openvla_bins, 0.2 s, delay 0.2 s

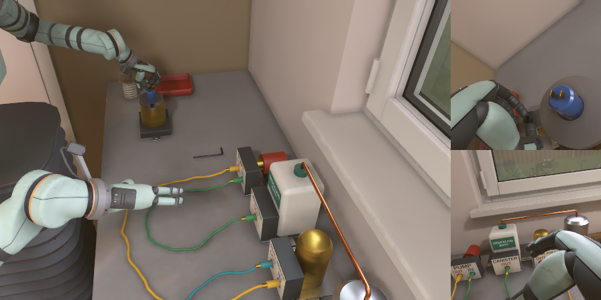R -132 74 709, 21 0 98, 97 15 -20, 81, tips 13 -10 103, 18 89 104, 3 90 105. L -254 -203 1261, -1 78 62, -81 36 -47, 5, tips 15 -27 90, 15 -52 92, 6 -36 62. Base. Camera 751, 1 -78 -63

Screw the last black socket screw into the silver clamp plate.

129 129 128 128 128 128 255 128 128 128 128 128 128 128 128 128 128 129 127 128 101 106 0 128 125 128 129 132 128 128 128 128 128 128 128
